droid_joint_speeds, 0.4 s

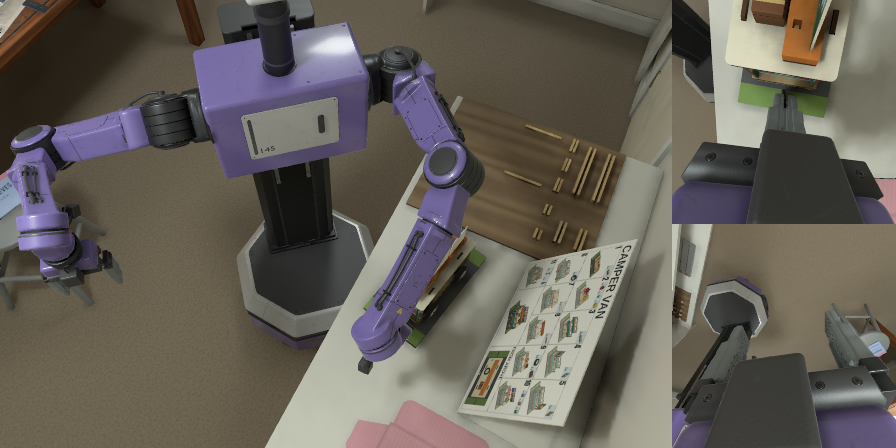R joints 135 109 68 124 -26 -152 82, 329 -460 231, 0 0 -100, 0 -100 0, 94. L joints 101 8 54 65 -18 -121 -147, 498 130 85, -42 35 -83, 79 60 -14, 3. Torso joints 740. Base. Camera 918 -74 1298, -48 10 -87, 24 97 -3

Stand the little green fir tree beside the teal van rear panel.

[0.00, -0.01, 0.00, 0.00, 0.00, 0.00, 0.00, 0.00, -0.02, 0.01, 0.00, -0.01, -0.02, 0.02, -0.02, 1.00, 0.000, 0.000, 0.000, 0.000]
